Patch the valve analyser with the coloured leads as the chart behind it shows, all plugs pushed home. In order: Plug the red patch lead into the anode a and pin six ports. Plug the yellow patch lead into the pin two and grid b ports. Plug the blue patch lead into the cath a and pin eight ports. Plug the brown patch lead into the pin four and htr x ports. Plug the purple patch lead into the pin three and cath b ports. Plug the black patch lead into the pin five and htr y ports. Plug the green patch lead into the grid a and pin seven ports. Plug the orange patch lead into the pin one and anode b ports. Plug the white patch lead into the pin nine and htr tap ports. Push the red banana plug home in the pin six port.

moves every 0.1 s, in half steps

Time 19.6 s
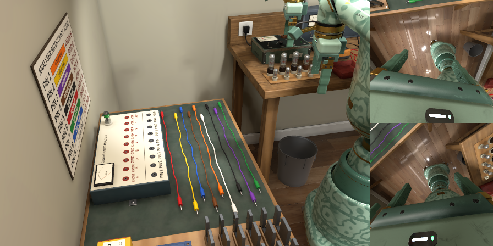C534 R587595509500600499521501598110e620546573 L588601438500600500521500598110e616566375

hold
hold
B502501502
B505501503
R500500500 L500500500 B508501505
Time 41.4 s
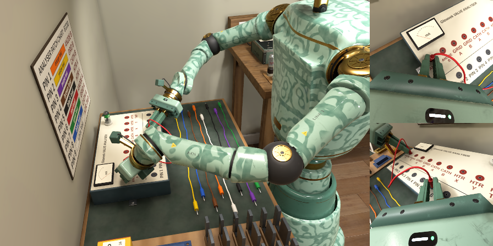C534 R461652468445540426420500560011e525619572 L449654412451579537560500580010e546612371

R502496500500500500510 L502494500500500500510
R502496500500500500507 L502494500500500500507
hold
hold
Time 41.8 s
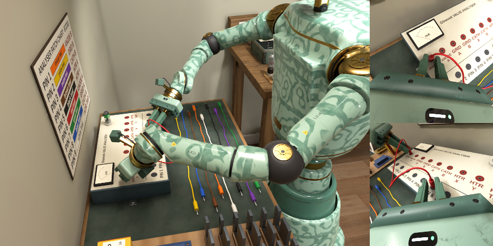C534 R462652468445540426420500560018e525618572 L450654412451579537560500580017e546611371

R507498509 L506492497
R519488523 L518476488
R533474541506500499500 L529454480496502499500
R544460559517496496500 L536436471491504495500
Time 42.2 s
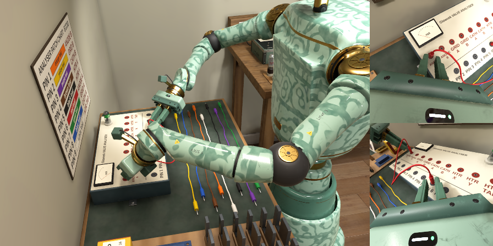C534 R465650472445541427420500560018e527616577 L453649410451579536561501580017e548609368

R544450563529492492500 L538426471483508490500
R537442554542490488500e486366526 L534422474474512484500
R527436540550488487500 L527422480467516479500
R518428531553488485500 L525420483465516477500
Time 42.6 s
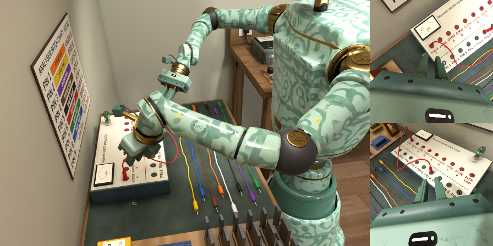C534 R473638483453563438416489553018e526592584 L460633404462589525567507574017e547597365

R517424527553488485500 L528420488463516479500
R515420526553488485500 L534422489463516479500
R514420530555486485504 L548432490463516479504
R513428536555486483500 L564456493465516479500
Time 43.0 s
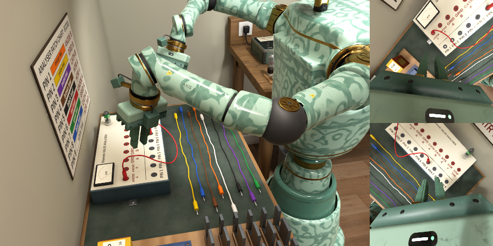C534 R476622489465586463410480540022e523570577 L467617402478597504576515563019e542582370

R514454546555488485500 L575484494465516479500
R517496555553488485500 L577514495463516477500
R517536555553488485500 L569538495463516477500
R514556546553488485500 L559554496465516477500
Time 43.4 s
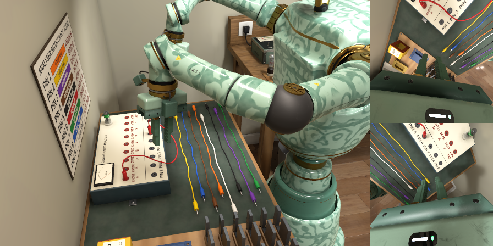C534 R479620500476597495405478524022e522560568 L482619401492598480585517550021e544577370

R511564536555488485500 L553564495465516477500
R512566530554488487500 L547568494465516479500
R512570528552488487500 L543572494465516479500
R513570526550488487500 L537572495465516479500
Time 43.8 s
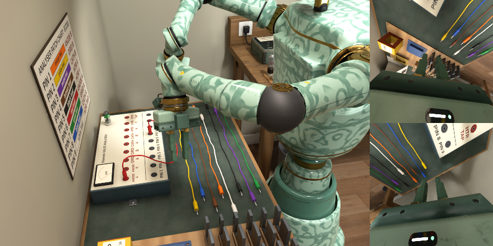C534 R481635506485594531402482507022e516561553 L492633399503590456593514535021e541579373

R511572524553486485500 L531576494465516479500
R509570519552486487500 L529576496465514479500
R508572515552488487500e482564411 L525578495465514479500
R508572513550488487500e485588419 L521578497464516481500
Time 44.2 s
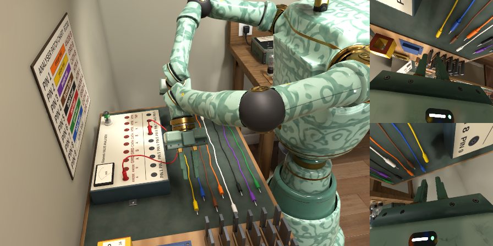C534 R483650511490577563401492493022e512571534 L498650398510574434597506522021e535585382

R507564511542490490500e492588438 L514568498472514484500
R503544505527492494500e498566459 L510548499481510489500
R502522500512496498500e500538484 L506528501491504495500
R504514501e500522502 L504516501
